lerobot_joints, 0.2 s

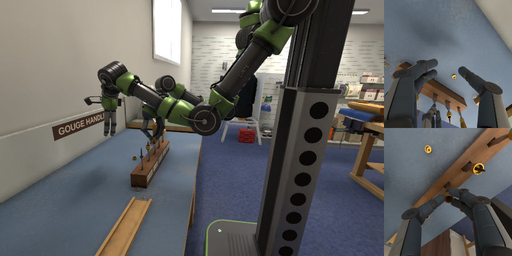R joints -30 14 104 12 -81 162, 510 51 919, -2 -3 -100, -64 -77 3, 8, tips 0 -14 144, 12 10 146, -12 12 146. L joints -3 26 92 30 -83 132, 672 133 962, 14 -1 -99, 58 -81 9, 40, tips 0 29 146, 12 -27 147, -12 -28 147. Torso joints 634. Base. Camera 272 802 1185, 8 -96 -28, -99 -10 4
{"right_j1.pos": -30.1, "right_j2.pos": 13.6, "right_j3.pos": 104.0, "right_j4.pos": 12.4, "right_j5.pos": -81.3, "right_j6.pos": 161.8, "right_grip.pos": 6, "right_thumb_x.pos": 0.0, "right_thumb_y.pos": -14.1, "right_thumb_z.pos": 144.4, "right_index_x.pos": 11.5, "right_index_y.pos": 9.9, "right_index_z.pos": 146.1, "right_middle_x.pos": -11.5, "right_middle_y.pos": 11.6, "right_middle_z.pos": 145.9, "left_j1.pos": -3.2, "left_j2.pos": 25.6, "left_j3.pos": 91.9, "left_j4.pos": 30.4, "left_j5.pos": -82.6, "left_j6.pos": 132.1, "left_grip.pos": 31, "left_thumb_x.pos": 0.0, "left_thumb_y.pos": 28.8, "left_thumb_z.pos": 145.6, "left_index_x.pos": 11.5, "left_index_y.pos": -27.5, "left_index_z.pos": 146.7, "left_middle_x.pos": -11.5, "left_middle_y.pos": -28.2, "left_middle_z.pos": 146.8, "t1.pos": 633.9, "forward.pos": 0.0, "left.pos": 0.0, "turn_left.pos": 0.0}

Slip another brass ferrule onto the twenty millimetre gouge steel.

{"right_j1.pos": -30.2, "right_j2.pos": 13.3, "right_j3.pos": 103.2, "right_j4.pos": 12.4, "right_j5.pos": -80.1, "right_j6.pos": 161.7, "right_grip.pos": 0, "right_thumb_x.pos": 0.0, "right_thumb_y.pos": -5.4, "right_thumb_z.pos": 141.2, "right_index_x.pos": 11.5, "right_index_y.pos": 1.3, "right_index_z.pos": 142.4, "right_middle_x.pos": -11.5, "right_middle_y.pos": 5.4, "right_middle_z.pos": 143.8, "left_j1.pos": -3.2, "left_j2.pos": 25.6, "left_j3.pos": 91.9, "left_j4.pos": 30.4, "left_j5.pos": -82.6, "left_j6.pos": 132.1, "left_grip.pos": 31, "left_thumb_x.pos": 0.0, "left_thumb_y.pos": 28.7, "left_thumb_z.pos": 145.5, "left_index_x.pos": 11.5, "left_index_y.pos": -27.6, "left_index_z.pos": 146.7, "left_middle_x.pos": -11.5, "left_middle_y.pos": -28.3, "left_middle_z.pos": 146.8, "t1.pos": 633.9, "forward.pos": 0.0, "left.pos": -0.2, "turn_left.pos": 0.0}
